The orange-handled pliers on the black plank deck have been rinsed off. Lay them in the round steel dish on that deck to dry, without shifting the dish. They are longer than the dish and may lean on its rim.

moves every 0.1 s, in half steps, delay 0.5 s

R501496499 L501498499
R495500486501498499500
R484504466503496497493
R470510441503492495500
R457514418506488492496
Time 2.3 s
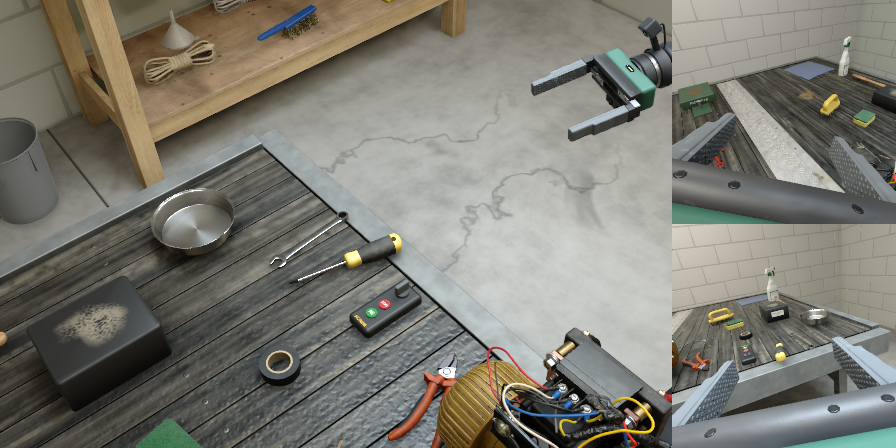C545 R572697505406516469467492594110e634609518 L557649302406533488498528596110e656571352

R449516403509484489500
R449518401511482485496
R449518401512480484500
R451516399512478484495
R452518401513476481500
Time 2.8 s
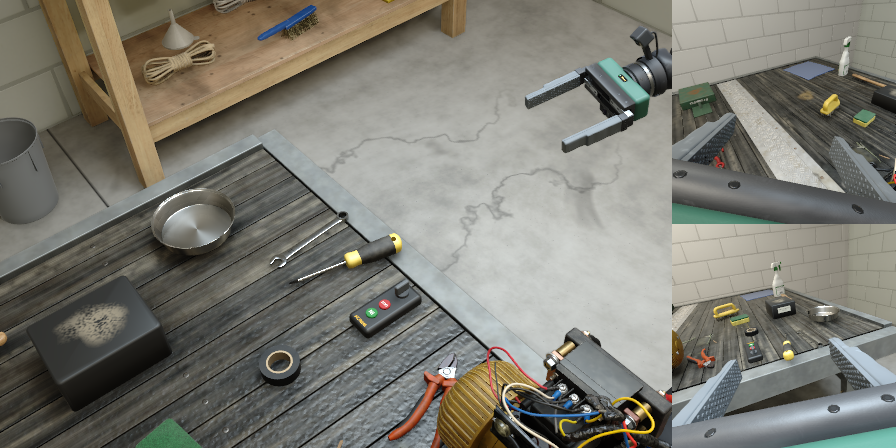C545 R565700494409520464462491592099e629608517 L557649302406533488498528596110e656571353

R454518402513474481496
R454518402514474482500
R452518404514476482496
R452520404515476481500
R455520404515474481496 L503498497
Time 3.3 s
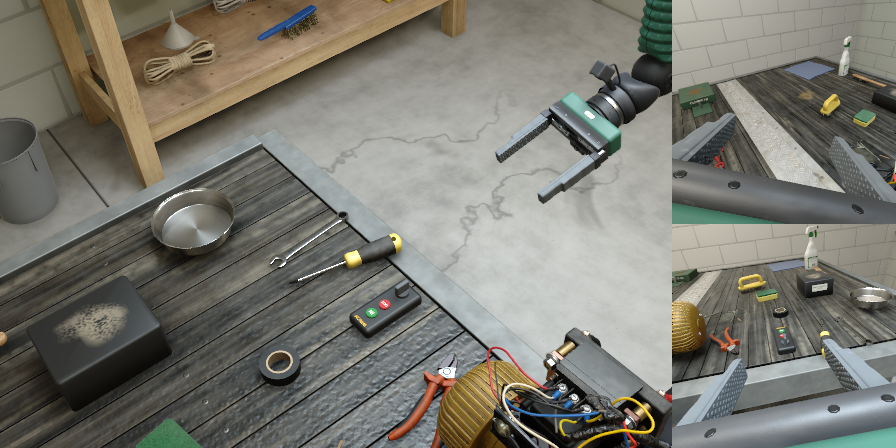C545 R551705469421536451444489582090e612603508 L557649302406533488498528596110e656571353

R453522405514476482500
R455522407514476482500
R456526408512478484500
R455528409512480484500
R456534411511482485500
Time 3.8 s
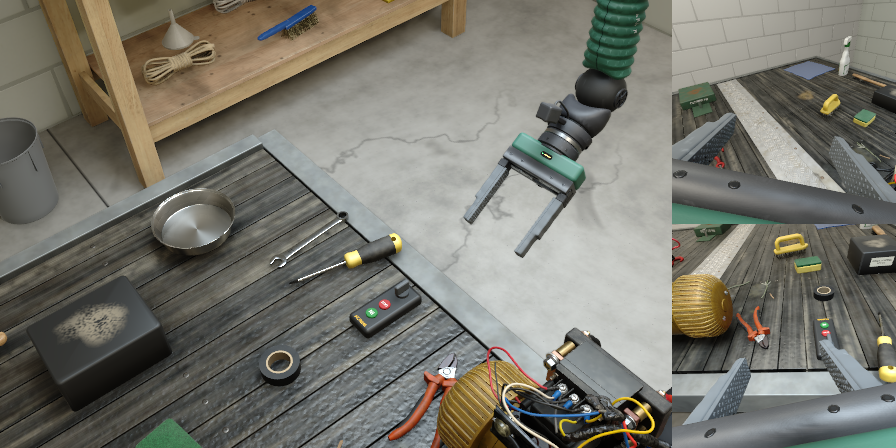C545 R538711443441555440425490565078e597598492 L557649302406533488498528596110e656571353

R456538414511482488500
R461542425508486491500
R470544441506490495500
R481540461504494496500
R490532477
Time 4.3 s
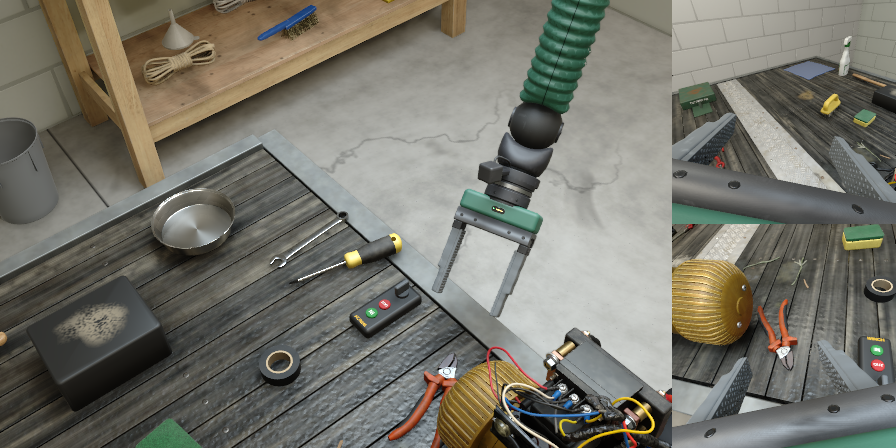C545 R526719419463568437412497548078e583603479 L557649302406533488498528596110e656571353

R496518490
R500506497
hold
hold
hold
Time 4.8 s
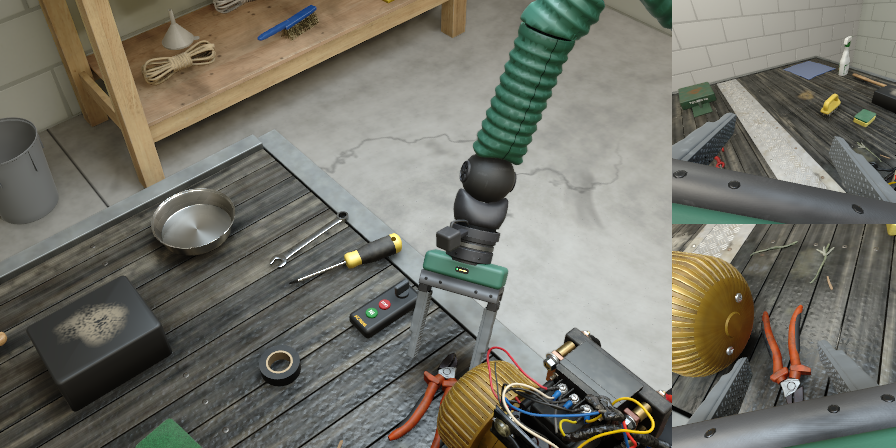C545 R518731405473574438408500540078e572613467 L557650302406533488498528596110e656571353

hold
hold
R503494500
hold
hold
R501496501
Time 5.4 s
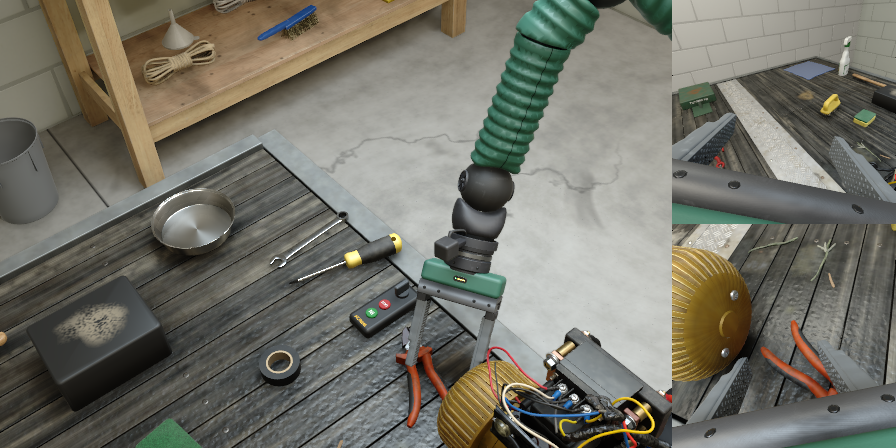C545 R518732404472573438409500540078e571615468 L557649302406533488498528596110e656571353

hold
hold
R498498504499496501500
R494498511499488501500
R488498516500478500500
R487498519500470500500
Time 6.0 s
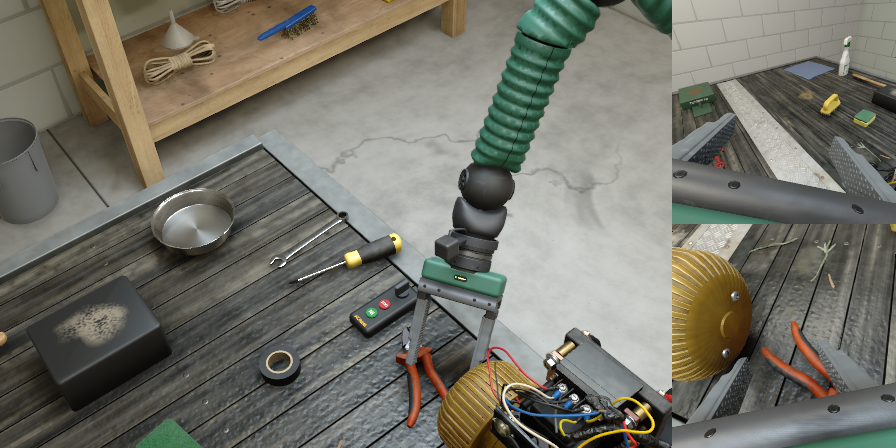C545 R518731404472573438409500541078e572614468 L557649302406533488498528596110e656571353

R489498521500466500500
R490498519500466500500
R490498519500466500500
R492500518500466500500
R490502519500466500500
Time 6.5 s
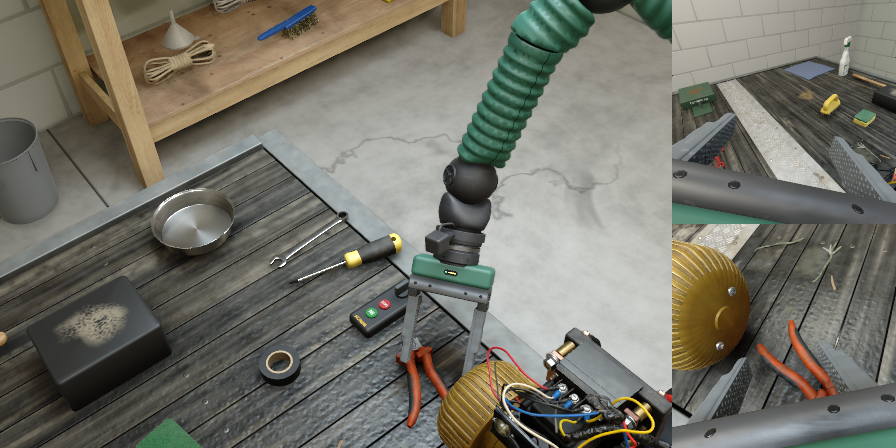C545 R516731407481573434404500527078e570616464 L557649302406533488498528596110e656571353

R487504519499468501500
R489510515499472501500
R494516505500478500500
R500522497500486500500
R501524492
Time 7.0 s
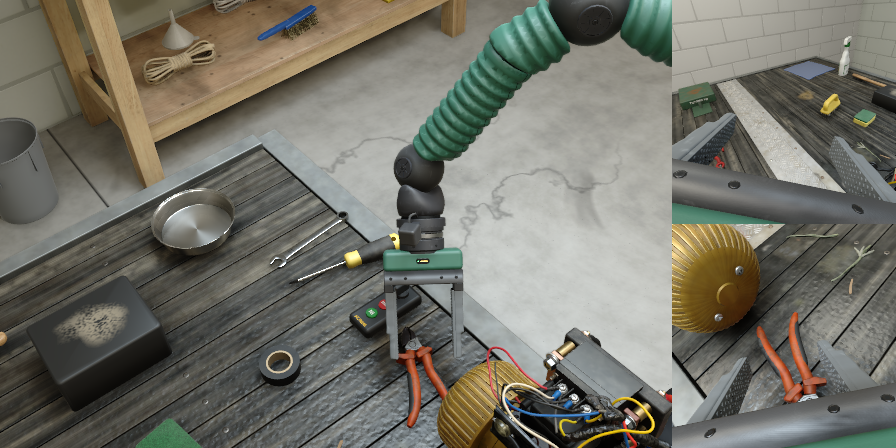C545 R513732412503573432400500496078e566626460 L557649302406533488498528596110e656571353

R502524490
R504522489
R505516493
R503510495
hold
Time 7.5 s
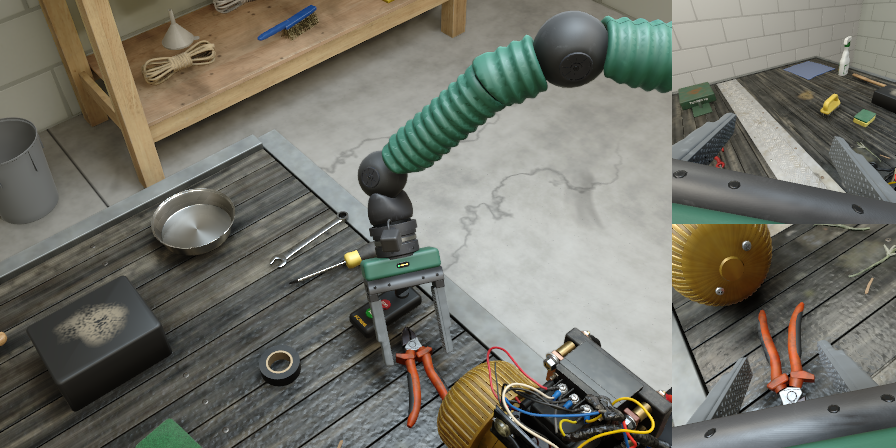C545 R511737414515573433402500479078e563638459 L557649302406533488498528596110e656571353

hold
R501496501500500500460
R501496501500500500460
R503498500500500500460
R501498499500500500460
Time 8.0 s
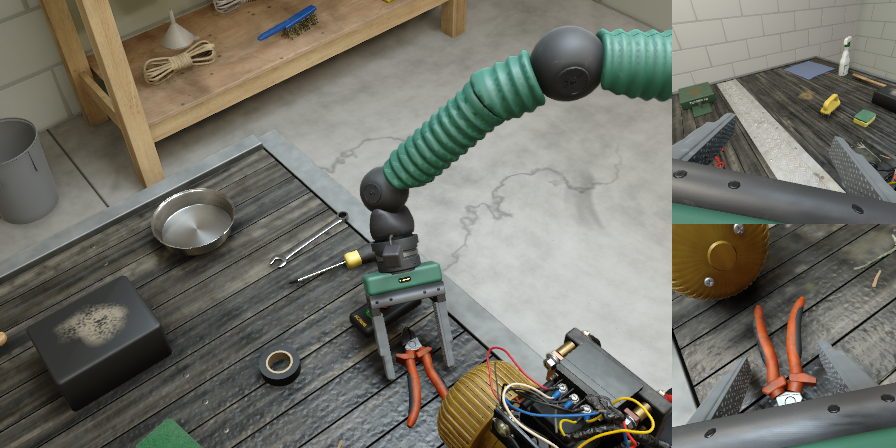C545 R512742412514573433402500479078e562642458 L557649302406533488498528596110e656571353

R501496499500500500460
R500498500500500500490
R501498501500500500490
R503498500500500500490
R503496500
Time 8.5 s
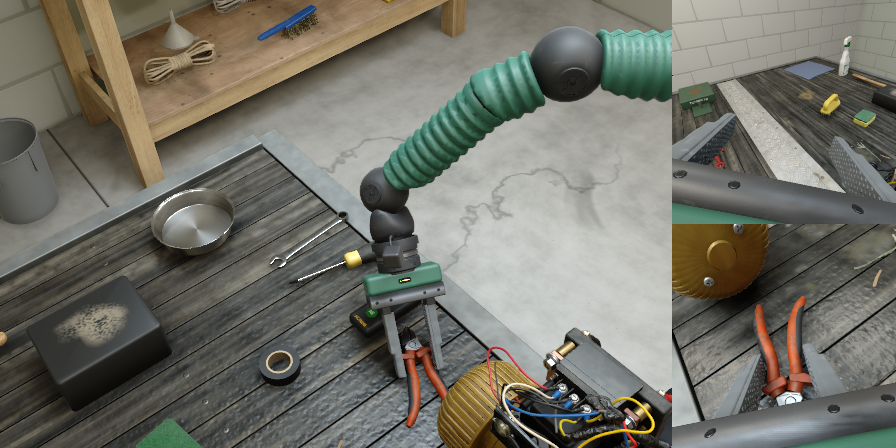C545 R512742412514573433402500479043e562642458 L557649302406533488498528596110e656571353

R503488500
R503476500
R499452501
R496426504500500500490
R492418509500500500490
R491434511500500500490
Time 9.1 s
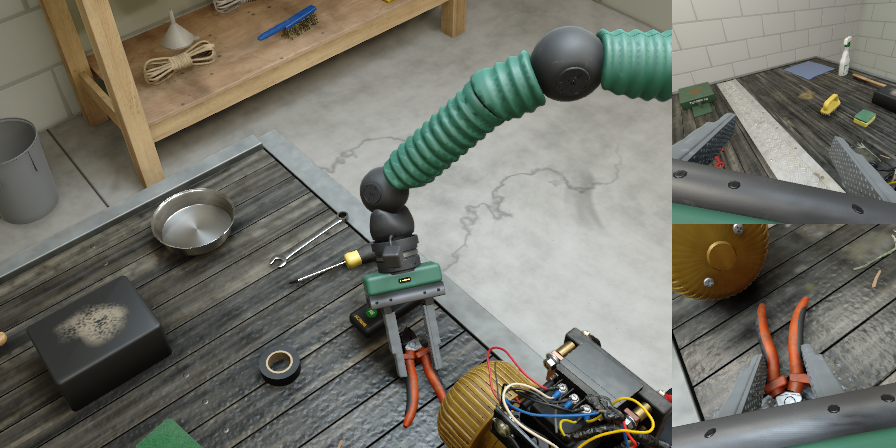C545 R512741412514573433402500479041e562641458 L557650302406533488498528596110e656571353

R494460508
R497482503
hold
hold
R503494500499500501500
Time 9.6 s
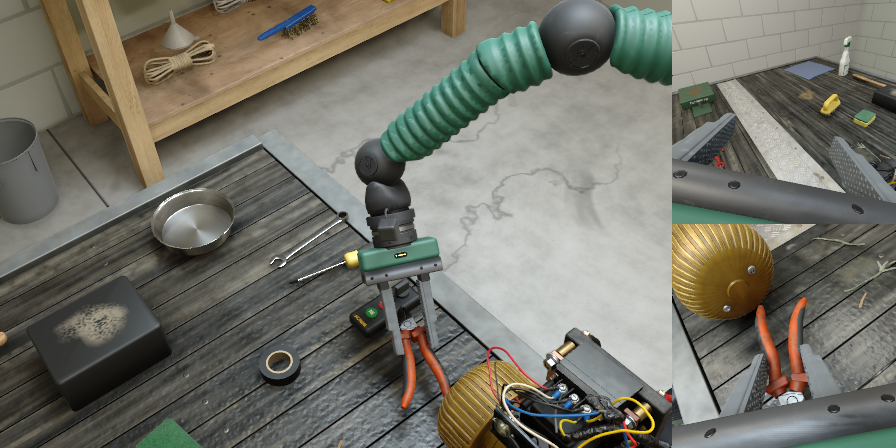C545 R510726413514573433402500479039e564630458 L557649302406533488498528596110e656571353

hold
hold
B500499500
B503494500
B509485500
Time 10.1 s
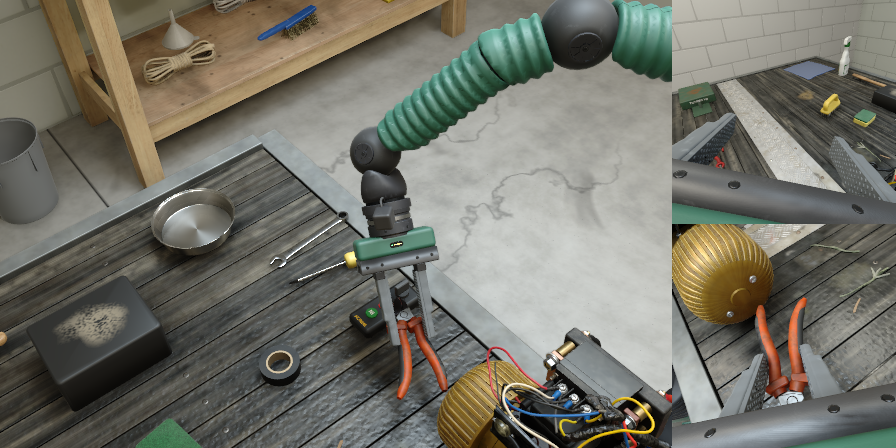C545 R509724414514573433402500479039e564630458 L557649302406533488498528596110e656571353

B515474500
B520465500
B524457500
B528451499
B531447499
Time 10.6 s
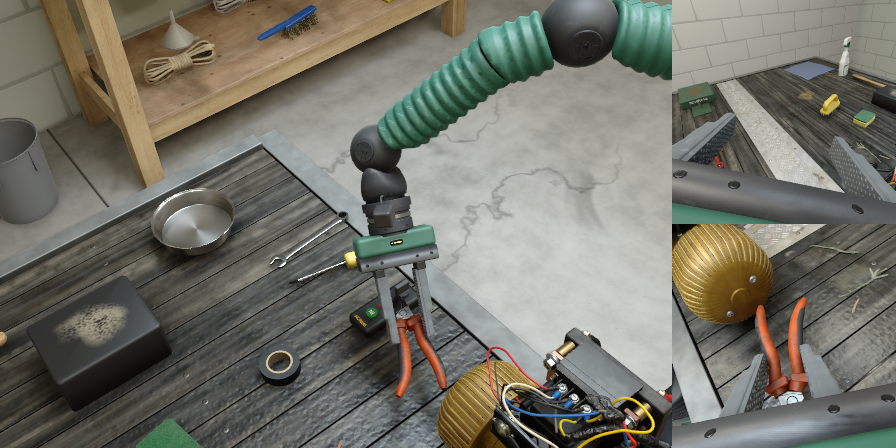C545 R508723415514573434402499479039e562629461 L556650303406533488498527596110e654571355

B532445500
B532445500
B531447499
B529450499
B526455500
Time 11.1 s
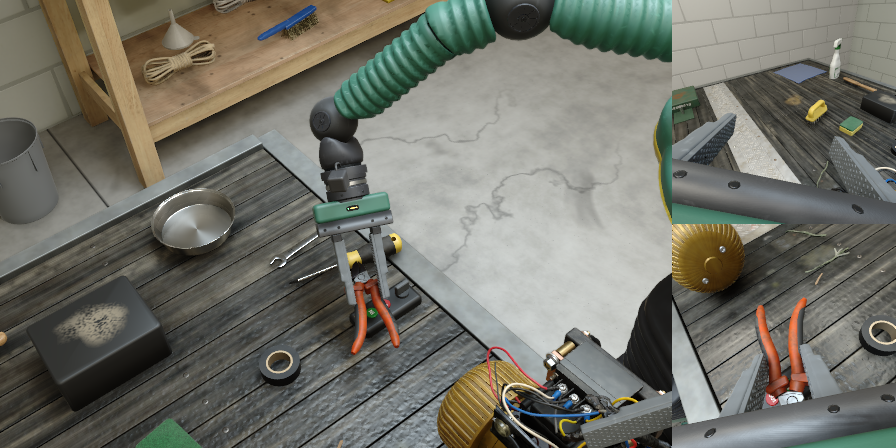C545 R489724438514573433402500480039e544630483 L537649326406533489498528596110e636571377

B522461500
B517470500
B512479500
B506490500
hold
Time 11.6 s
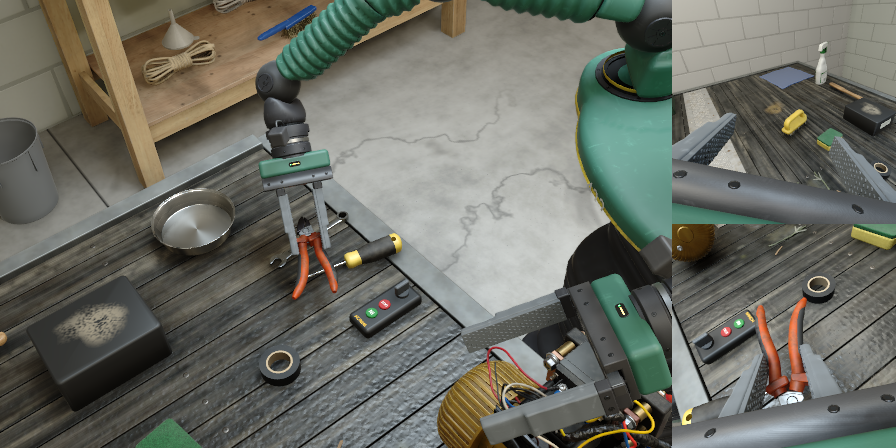C545 R468724464514573433402500480039e524629508 L515649352406533488498528596110e615571402

hold
hold
hold
hold
hold
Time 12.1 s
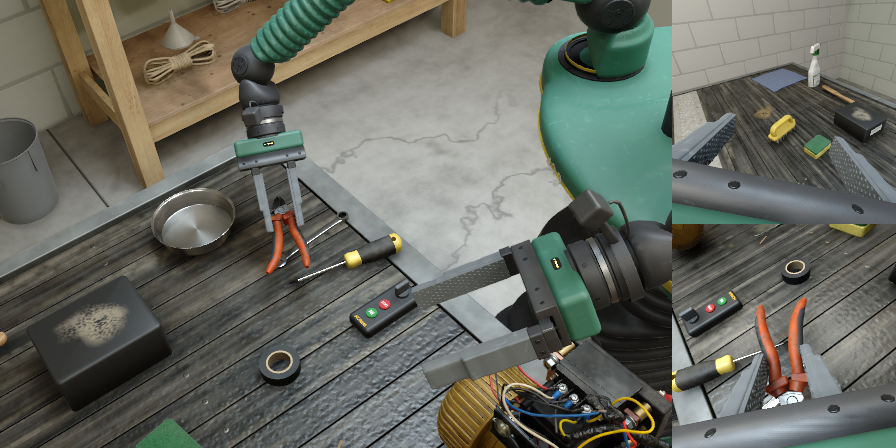C545 R461724472514573433402500480039e516629516 L508649360406533488498528596110e607571410

R501496501
hold
hold
hold
R484490506499508501500
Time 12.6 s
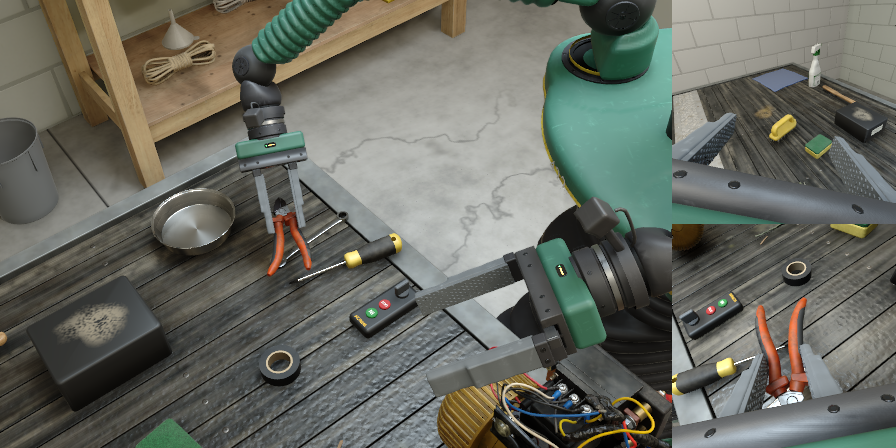C545 R461724472514573433402500480039e516630516 L509650360406533489498528596110e608571410

R464482511496516501500
R448478517491526502500
R441480518490534504500
R439482519490540504500
R442482516490540504500
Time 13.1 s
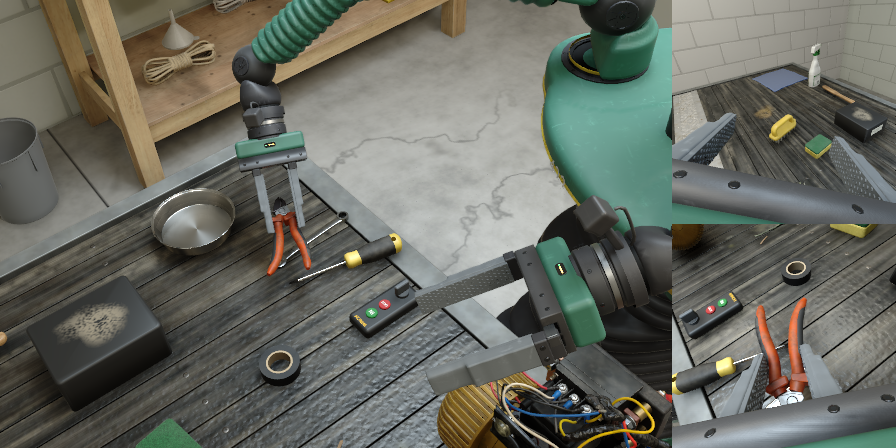C545 R460724472512573433402499482039e516630517 L509650360406533489498528596110e608571410

R445484516490540504500
R448488517490538504500
R448490517491538505500
R448492517491538505500
R446492518490540504500
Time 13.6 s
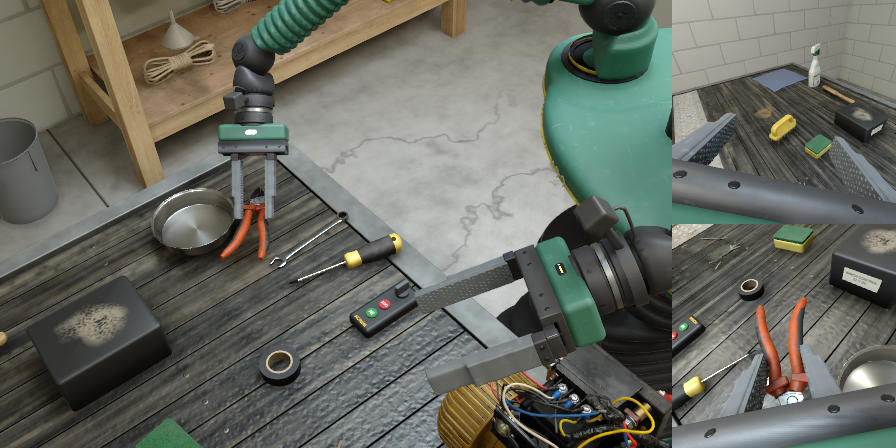C545 R445720476490567427401497511039e517630522 L509649360406533489498528596110e608571410

R448494519490540504500
R446498521490538504500
R445504522490536504500
R446508521493534504500
R454510517493528504500
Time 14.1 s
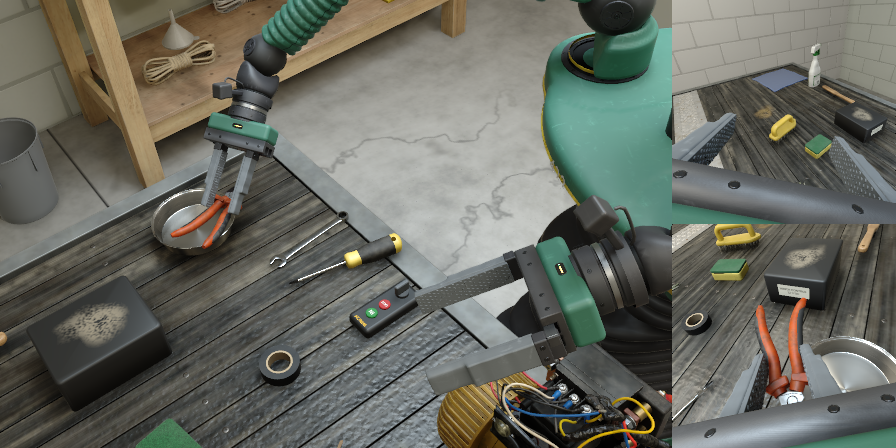C545 R430718481462560430411496545039e518629527 L509649360406533489498528596110e608571410

R467514511494520502500
R477514510497514503500
R490508504
R499500501
hold
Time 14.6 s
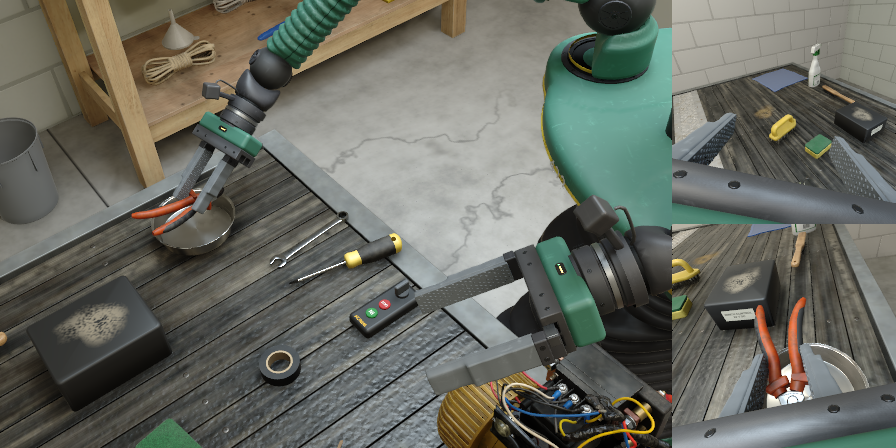C545 R416721486441554440429499570039e518635530 L509649360406533489498528596110e608571410

hold
hold
hold
hold
R503494497
hold
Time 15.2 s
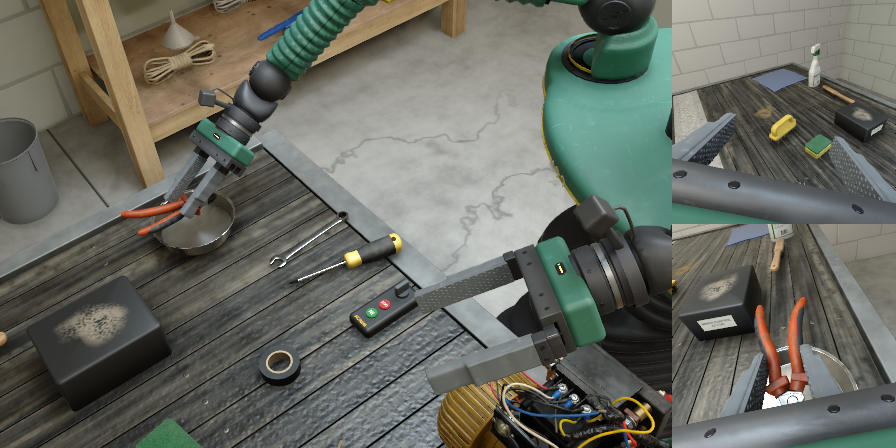C545 R413723488437553443433500574039e517638530 L509649360406533488498528596110e608571410

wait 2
R503512500499502501500
R504530499499504501500
R504540499
R503534500500502500500
R503526500
R501514499
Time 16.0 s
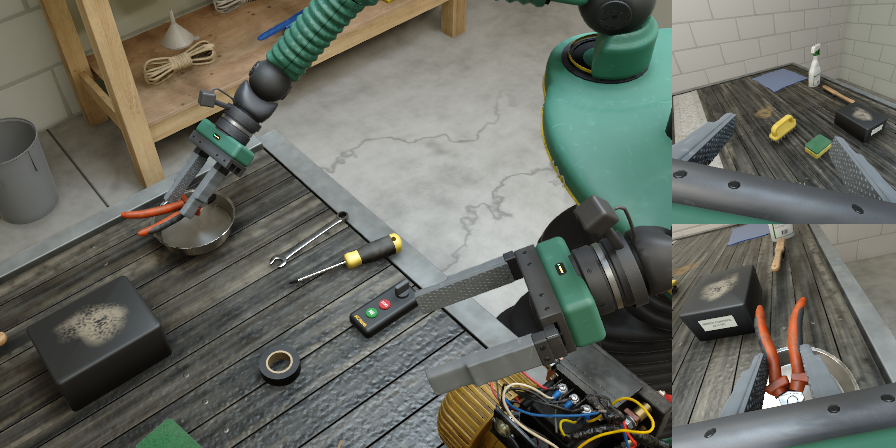C545 R413724487436552443433499575039e517639530 L509649360406533489498528596110e608571410

R501504499
R503502500500500500523
hold
hold
hold
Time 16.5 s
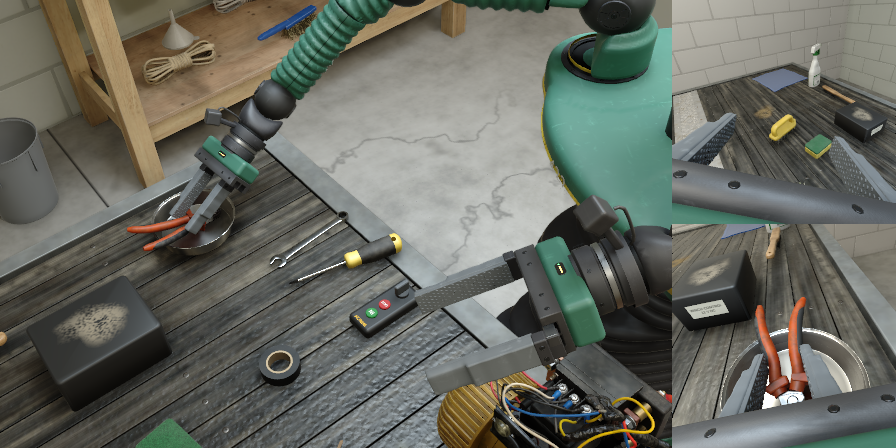C545 R413733487435552444435500576039e516646530 L509649360406533489498528596110e608571410

R503494500
R508478503
R512460508500500500503
R524434519
R535416528500500500532
R544412538e532406530
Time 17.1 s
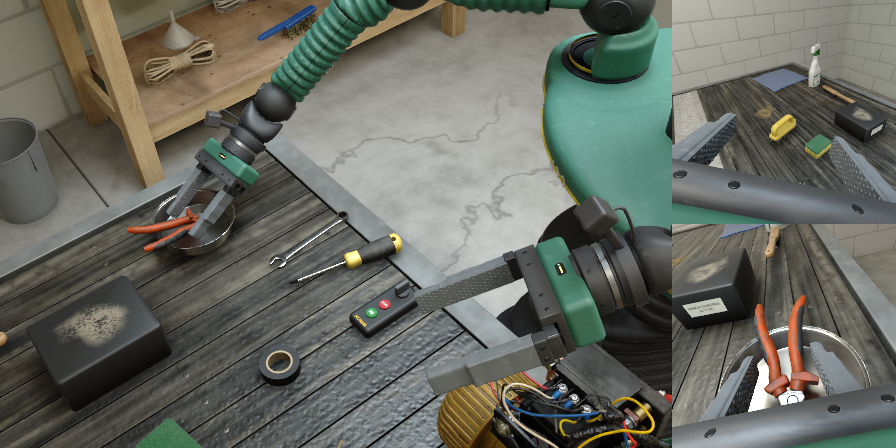C545 R413734487435552444435500576062e516647530 L509649360406533489498528596110e608571410

R550418539500500500531
R546434537
R536452529
R522474516
hold
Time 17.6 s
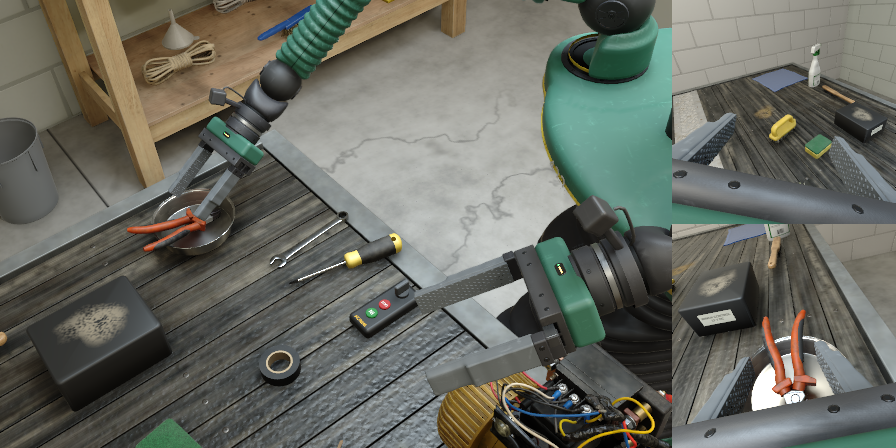C545 R418720492435552445435499576086e521629537 L509649360406533489498528596110e608571410

hold
hold
R503496500
hold
hold
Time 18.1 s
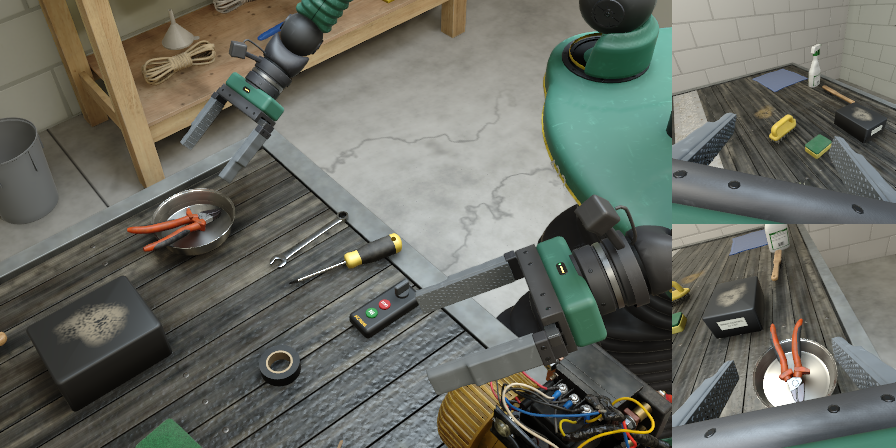C545 R427708499435552445435499576110e528618541 L509649360406533488498528596110e607571410

R501496501
hold
hold
hold
hold
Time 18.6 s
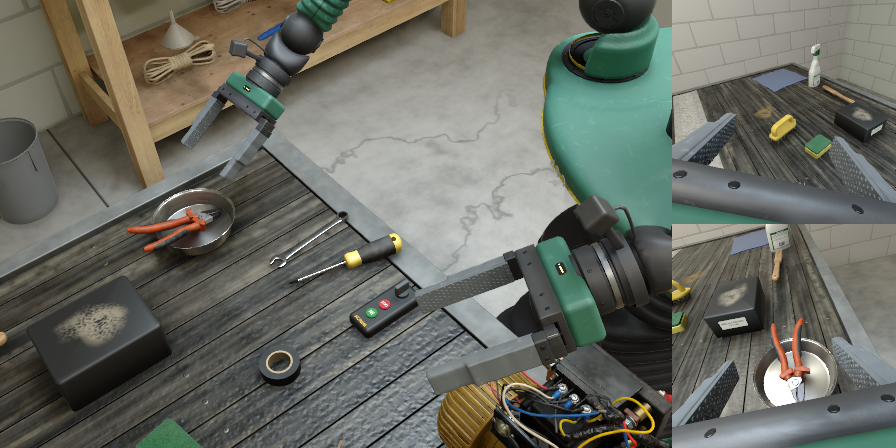C545 R427708499435552445435500576110e528618541 L509649360406533489498528596110e607571410

hold
hold
hold
hold
hold
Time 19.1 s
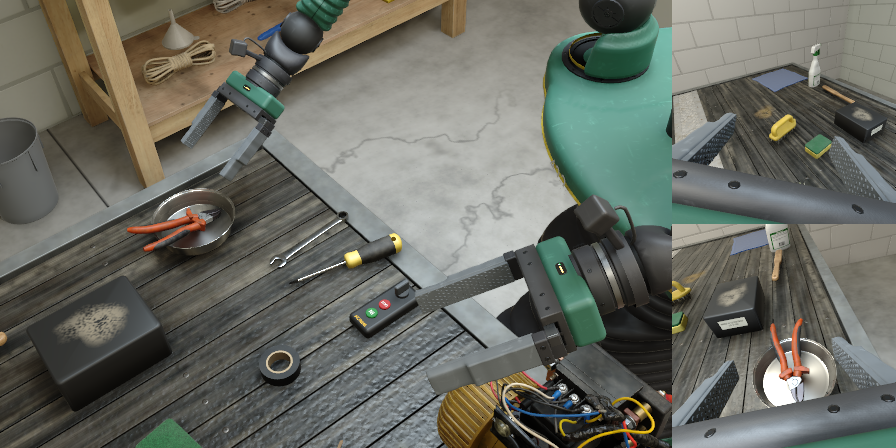C545 R427708499435552445435500576110e528618541 L509649360406533488498528596110e607571410

hold
hold
hold
hold
hold
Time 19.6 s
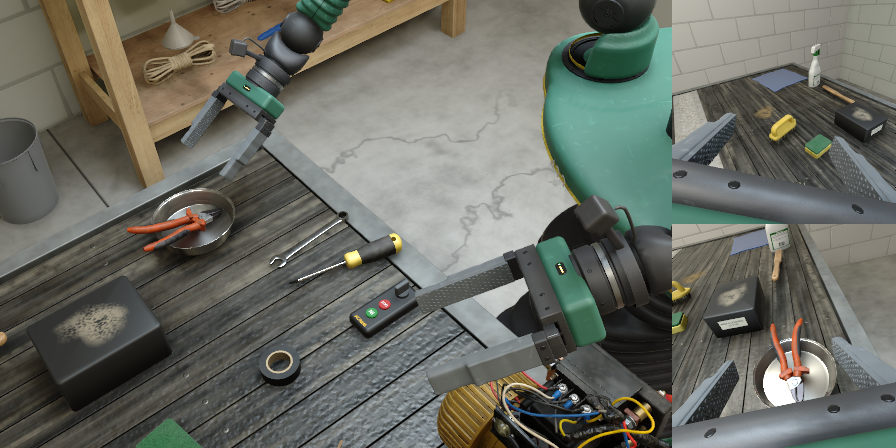C545 R427708499435552445435500576110e528618541 L509649360406533488498528596110e607571410

done
